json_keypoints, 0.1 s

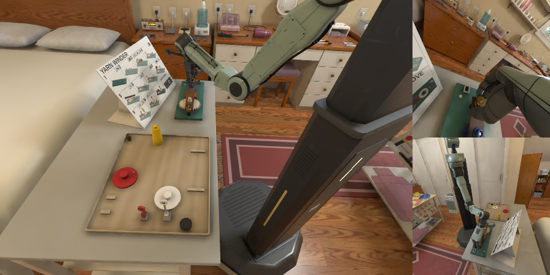R 675 110 76, -1 0 -100, 69 -72 0, 34, tips 20 30 149, 31 83 150, 8 83 150, -13 48 79. Base. Camera -282 526 630, 62 -35 -70, -45 -89 5
{"arm": {"points": [676.4, 110.3, 195.7, 656.9, 129.5, 75.8, 694.1, 90.7, 75.6], "thumb": [20.2, 29.9, 149.1], "index": [30.7, 82.9, 150.0], "middle": [8.2, 82.6, 150.2], "ring": [-13.3, 48.4, 78.6]}, "base": [0.0, 0.0, 0.000]}

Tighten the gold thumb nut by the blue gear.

{"arm": {"points": [673.6, 110.3, 195.2, 650.1, 122.7, 75.1, 697.5, 97.7, 75.2], "thumb": [19.3, 30.0, 149.0], "index": [30.8, 82.5, 150.0], "middle": [8.2, 82.4, 150.3], "ring": [-13.3, 48.5, 78.9]}}
